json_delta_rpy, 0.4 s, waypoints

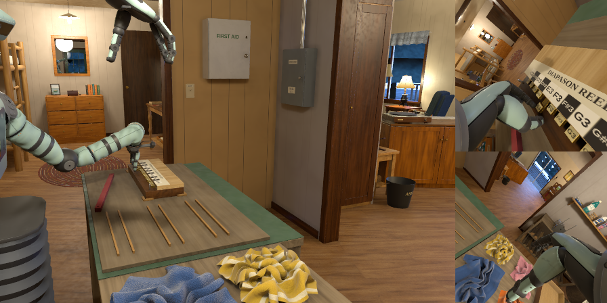R 380 -412 521, 0 0 -100, 100 0 0, 81, tips 13 -10 103, 18 89 104, 3 90 105. L 511 524 60, -6 0 -100, -6 -100 1, 11, tips 13 -23 104, 13 -55 105, 6 -38 55. Base. Camera 251 -1079 506, 40 89 -23, 91 -41 1

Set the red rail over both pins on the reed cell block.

{"right": {"position": {"x": -0.2, "y": 0.0, "z": 0.1}}, "left": {"position": {"x": 0.3, "y": -15.3, "z": 0.0}, "rotation": {"roll": 0.0, "pitch": 0.1, "yaw": 0.0}, "grip": 0.17, "thumb": {"thumb_x": 0.1, "thumb_y": 0.9, "thumb_z": 0.0}, "index": {"index_x": 0.0, "index_y": -2.0, "index_z": 0.0}, "middle": {"middle_x": 0.0, "middle_y": 0.8, "middle_z": 6.5}}, "base": {"forward": 0.0, "left": -0.1, "turn_left": 0.0}}
